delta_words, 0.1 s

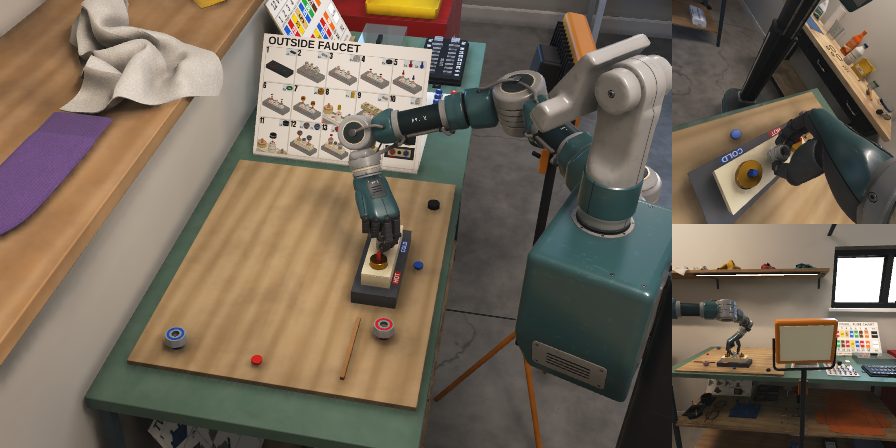R 96 1053 1338, 1 100 1, 35 1 -94, 21, tips 14 25 124, 24 61 125, 6 61 125, -11 43 56, -22 42 51. Base. Camera 1152, 0 60 80, 100 0 0

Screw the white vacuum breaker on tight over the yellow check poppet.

R down 1 cw 29 close 15t502517495i499492497m500491496r500500500l501499501 B500500500
